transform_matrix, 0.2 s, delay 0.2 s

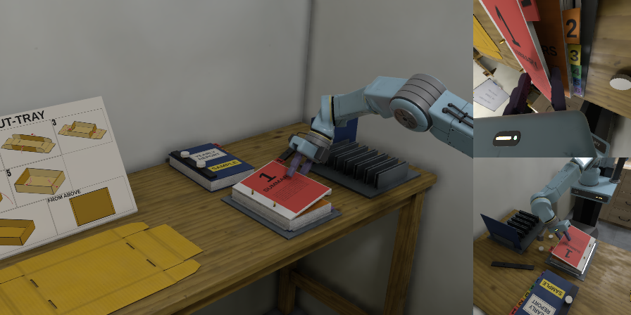R 738 88 868, 0 58 -82, 0 -82 -58, 35. Base. Camera -179 1120 1531, 68 -60 -41, -65 -76 3
matrix: 1.000 0.003 0.005 0.738 0.000 -0.816 0.578 0.088 0.005 -0.578 -0.816 0.868; gripper: 0.035
base: 0.000 0.000 0.000

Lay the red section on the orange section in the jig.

matrix: 1.000 0.002 0.005 0.738 -0.001 -0.868 0.497 0.083 0.006 -0.497 -0.868 0.851
